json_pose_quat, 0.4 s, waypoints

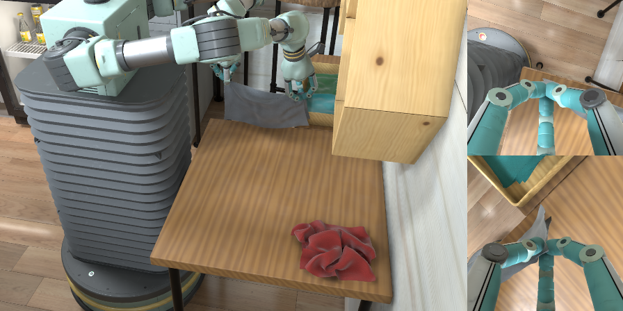R 577 88 157, 19 25 -95, 31 -93 -18, 0, tips 0 -9 145, 5 4 143, -6 5 144. L 335 142 157, -6 30 -95, 69 70 18, 1, tips 0 7 145, 6 -2 144, -10 -4 145. Base. Camera 621 -1096 846, -16 77 -62, 98 21 0
{"right": {"position": [0.577, 0.088, 0.157], "rotation": [0.110, -0.977, -0.145, -0.114], "gripper": 0.000, "thumb": [0.000, -0.009, 0.145], "index": [0.005, 0.004, 0.143], "middle": [-0.006, 0.005, 0.144]}, "left": {"position": [0.335, 0.142, 0.157], "rotation": [0.087, -0.363, -0.918, -0.132], "gripper": 0.001, "thumb": [0.000, 0.007, 0.145], "index": [0.006, -0.002, 0.144], "middle": [-0.010, -0.004, 0.145]}, "base": [0.000, 0.000, 0.000]}

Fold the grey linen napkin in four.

{"right": {"position": [0.578, 0.093, 0.157], "rotation": [0.122, -0.978, -0.094, -0.139], "thumb": [0.000, 0.001, 0.140], "index": [-0.005, -0.003, 0.136], "middle": [0.003, -0.002, 0.137]}, "left": {"position": [0.345, 0.171, 0.157], "rotation": [0.091, -0.409, -0.893, -0.163], "gripper": 0.000, "thumb": [0.000, -0.003, 0.140], "index": [-0.006, 0.003, 0.136], "middle": [0.004, 0.003, 0.137]}}
